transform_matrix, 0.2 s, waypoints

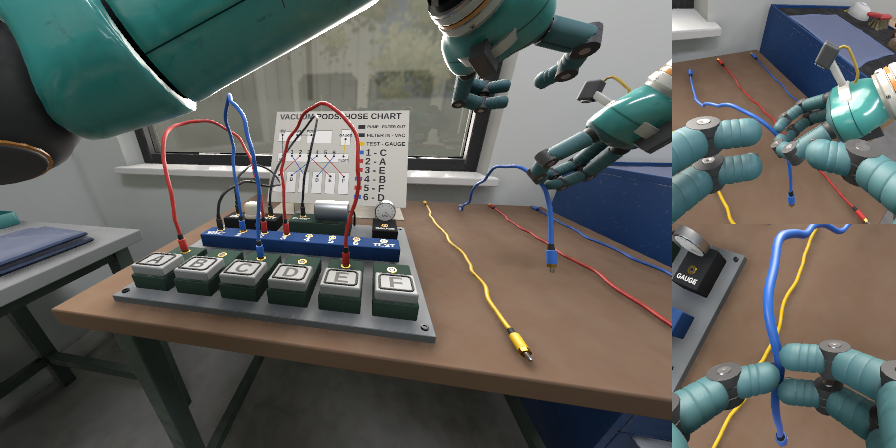R 570 -337 167, 50 33 -80, 32 -93 -18, 0, tips 0 -11 130, 12 6 131, -12 3 131. L 531 -240 295, 47 -78 -40, -77 -59 25, 25, tips 0 21 130, 12 -21 131, -12 -20 130. Base. Head 0 23. Camera 201 0 251, 92 0 -39, 0 -100 0
right matrix: 0.807 0.321 0.496 0.570 0.169 -0.930 0.328 -0.337 0.566 -0.181 -0.804 0.167; gripper: 0.000; thumb: 0.000 -0.011 0.130; index: 0.012 0.006 0.131; middle: -0.012 0.003 0.131
left matrix: 0.434 -0.766 0.473 0.531 -0.189 -0.591 -0.784 -0.240 0.881 0.251 -0.402 0.295; gripper: 0.025; thumb: 0.000 0.021 0.130; index: 0.012 -0.021 0.131; middle: -0.012 -0.020 0.130
base: 0.000 0.000 0.000
head: 0.000 0.403

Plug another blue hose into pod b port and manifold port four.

right matrix: 0.715 0.368 0.594 0.583 0.183 -0.919 0.349 -0.326 0.674 -0.141 -0.725 0.207; thumb: 0.000 -0.005 0.126; index: 0.012 -0.001 0.128; middle: -0.012 -0.002 0.128
left matrix: 0.451 -0.757 0.473 0.536 -0.186 -0.598 -0.780 -0.250 0.873 0.264 -0.410 0.249; gripper: 0.024; thumb: 0.000 0.021 0.129
